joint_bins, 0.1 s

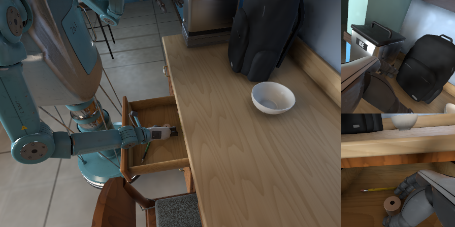R joints -9 22 -23 83 -150 6 -138, 378 -163 30, 24 66 -72, 94 -34 0, 51, tips 15 13 124, 21 80 125, 4 80 125. L joints 30 26 -38 143 -5 -96 120, 477 115 440, 62 -62 -48, -65 -75 12, 96, tips 15 12 123, 21 -106 124, 4 -106 125. Torso joints 303. Camera 377 -657 736, 4 63 -77, 99 -14 -7

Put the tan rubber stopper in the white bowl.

129 127 128 126 128 127 128 136 128 128 128 128 128 128 128 128 128 128 128 128 128 128 128 128 255 128 128 128 128 128 128 128 128 128 128
